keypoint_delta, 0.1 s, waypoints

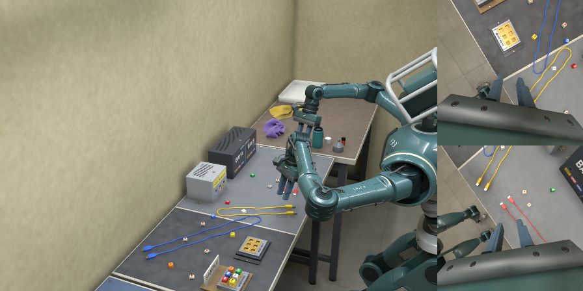R 330 848 1802, -26 93 -25, -68 1 73, 29. L 204 885 1426, -27 96 -12, -40 0 92, 28. Base. Camera 1066, -1 43 90, 100 3 0

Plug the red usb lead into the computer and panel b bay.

R441550477524496487506495463 L501501501498499500500500500
